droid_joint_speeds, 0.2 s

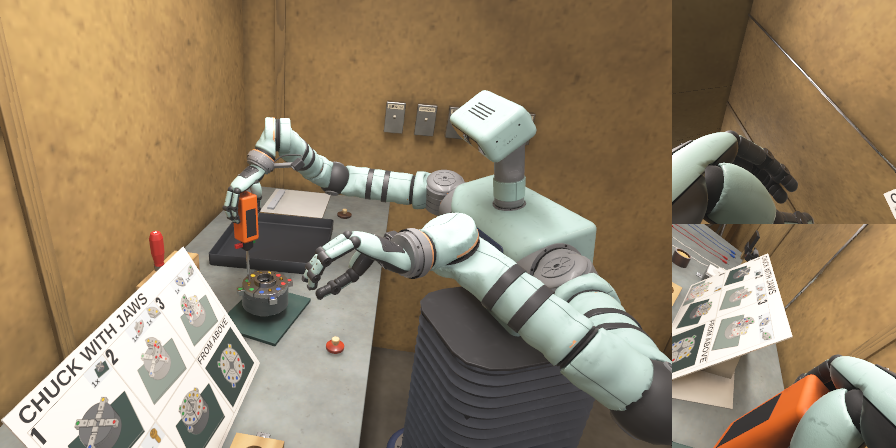R joints 89 51 -31 82 103 -100 44, 648 -149 272, 6 9 -99, 85 51 10, 35, tips 13 7 104, 16 55 105, 5 55 106. L joints 70 86 -26 125 50 -89 105, 593 320 384, 81 12 -58, -54 -25 -80, 20, tips 13 -23 105, 17 -56 105, 3 -55 105. Torso joints 158. Base. Camera 711 770 678, -26 -87 -41, -96 26 6

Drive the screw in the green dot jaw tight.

[-0.02, 0.01, 0.01, -0.01, 0.00, 0.01, -0.03, 0.75, 0.000, 0.000, 0.000, 0.000, 0.000, 0.000, 0.000, 0.000, 0.000, 0.00, 0.00, 0.00, 0.00, 0.00, 0.00, 0.00, 0.75, 0.000, 0.000, 0.000, 0.000, 0.000, 0.000, 0.000, 0.000, 0.000, 0.000, 0.000, 0.000, 0.00]
